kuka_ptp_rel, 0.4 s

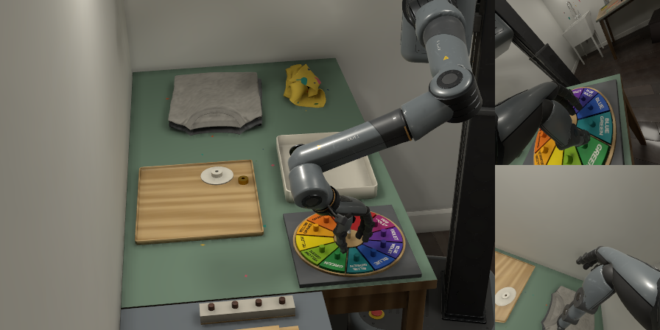R joints 107 33 -67 71 -106 88 -120, 588 92 488, 0 0 -100, 100 0 0, 96, tips 17 -13 122, 29 106 123, 6 107 125, -18 107 121. L joints -29 76 5 91 103 -101 -142, 203 560 71, -7 -4 -100, 64 76 -8, 42, tips 17 -16 123, 26 -74 124, 6 -74 125, -13 -40 66. Torso joints 717. Base. Camera 130 2055 1189, 17 -83 -52, -98 -18 -3

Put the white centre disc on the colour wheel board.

R: PTP_REL {A1 0.10, A2 -0.15, A3 -0.01, A4 -0.13, A5 -0.01, A6 0.06, A7 0.01}
L: PTP_REL {A1 7.55, A2 0.17, A3 -1.12, A4 8.54, A5 4.02, A6 4.00, A7 19.05}
L: GRIP(41.0)
L: SET_thumb({thumb_x 0.0, thumb_y -1.1, thumb_z -0.2})
